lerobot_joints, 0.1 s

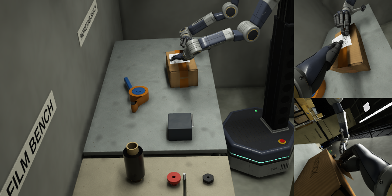R joints -7 22 26 40 86 -86 -143, 514 -25 136, 48 72 -50, -12 62 78, 0, tips 16 40 124, 24 51 124, 6 50 124, -10 43 56, -22 42 51. L joints 3 40 2 42 42 -81 -93, 564 108 113, 2 -10 -100, -15 98 -10, 30, tips 56 -104 75, 27 -143 97, 5 -153 102, -17 -144 97, -39 -120 89. Torso joints 734. Base. Camera 1093 1782 1113, -15 -82 -56, -97 23 -8
{"right_j1.pos": -7.1, "right_j2.pos": 22.1, "right_j3.pos": 26.2, "right_j4.pos": 39.8, "right_j5.pos": 85.8, "right_j6.pos": -86.3, "right_j7.pos": -142.9, "right_grip.pos": 0, "right_thumb_x.pos": 15.5, "right_thumb_y.pos": 39.7, "right_thumb_z.pos": 124.5, "right_index_x.pos": 23.5, "right_index_y.pos": 51.4, "right_index_z.pos": 124.2, "right_middle_x.pos": 5.8, "right_middle_y.pos": 50.5, "right_middle_z.pos": 124.2, "right_ring_x.pos": -10.1, "right_ring_y.pos": 43.3, "right_ring_z.pos": 55.7, "right_little_x.pos": -22.1, "right_little_y.pos": 41.8, "right_little_z.pos": 50.6, "left_j1.pos": 2.9, "left_j2.pos": 39.7, "left_j3.pos": 2.3, "left_j4.pos": 42.4, "left_j5.pos": 41.6, "left_j6.pos": -81.3, "left_j7.pos": -92.6, "left_grip.pos": 31, "left_thumb_x.pos": 55.7, "left_thumb_y.pos": -103.7, "left_thumb_z.pos": 74.5, "left_index_x.pos": 27.0, "left_index_y.pos": -143.3, "left_index_z.pos": 97.3, "left_middle_x.pos": 4.5, "left_middle_y.pos": -153.4, "left_middle_z.pos": 102.0, "left_ring_x.pos": -17.3, "left_ring_y.pos": -144.4, "left_ring_z.pos": 97.3, "left_little_x.pos": -39.0, "left_little_y.pos": -119.9, "left_little_z.pos": 89.0, "t1.pos": 734.3, "forward.pos": 0.0, "left.pos": 0.0, "turn_left.pos": 0.0}

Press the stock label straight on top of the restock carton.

{"right_j1.pos": -7.2, "right_j2.pos": 22.1, "right_j3.pos": 26.2, "right_j4.pos": 39.8, "right_j5.pos": 85.7, "right_j6.pos": -86.3, "right_j7.pos": -142.9, "right_grip.pos": 0, "right_thumb_x.pos": 15.5, "right_thumb_y.pos": 42.7, "right_thumb_z.pos": 123.5, "right_index_x.pos": 23.5, "right_index_y.pos": 50.4, "right_index_z.pos": 123.2, "right_middle_x.pos": 5.8, "right_middle_y.pos": 49.5, "right_middle_z.pos": 123.2, "right_ring_x.pos": -10.2, "right_ring_y.pos": 43.6, "right_ring_z.pos": 55.6, "right_little_x.pos": -21.7, "right_little_y.pos": 41.8, "right_little_z.pos": 50.5, "left_j1.pos": 1.8, "left_j2.pos": 39.9, "left_j3.pos": 2.5, "left_j4.pos": 38.4, "left_j5.pos": 42.2, "left_j6.pos": -77.6, "left_j7.pos": -94.5, "left_grip.pos": 31, "left_thumb_x.pos": 55.7, "left_thumb_y.pos": -103.8, "left_thumb_z.pos": 74.5, "left_index_x.pos": 26.9, "left_index_y.pos": -143.4, "left_index_z.pos": 97.1, "left_middle_x.pos": 4.4, "left_middle_y.pos": -152.9, "left_middle_z.pos": 102.4, "left_ring_x.pos": -17.3, "left_ring_y.pos": -144.4, "left_ring_z.pos": 97.2, "left_little_x.pos": -39.2, "left_little_y.pos": -122.0, "left_little_z.pos": 85.8, "t1.pos": 734.3, "forward.pos": 0.0, "left.pos": 0.2, "turn_left.pos": 0.0}
